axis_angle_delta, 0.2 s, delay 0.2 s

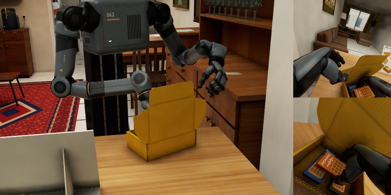R 445 -40 69, 0 1 -100, 100 -2 0, 63, tips 17 7 124, 27 86 125, 6 86 124, -16 87 121. L 497 147 235, 0 -79 -62, -100 2 -2, 33, tips 17 -22 124, 26 -72 125, 6 -72 125, -15 -73 121. Base. Camera 1414 -721 589, -80 52 -30, 55 84 -3

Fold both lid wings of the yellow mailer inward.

right position: -2.1 0.0 6.3; rotation: -0.99 0.12 0.03 0.1; gripper: 4.2; thumb: 0.0 0.9 0.0; index: -0.1 -1.1 0.0; middle: 0.0 -1.1 0.0; ring: 0.1 -1.2 0.0
left position: -2.6 0.3 0.9; rotation: -0.36 -0.59 -0.72 0.1; gripper: 4.0; thumb: 0.0 0.4 0.0; index: 0.1 -0.3 0.0; middle: 0.0 -0.3 0.0; ring: -0.1 -0.3 0.0
base: 0.0 0.0 0.0
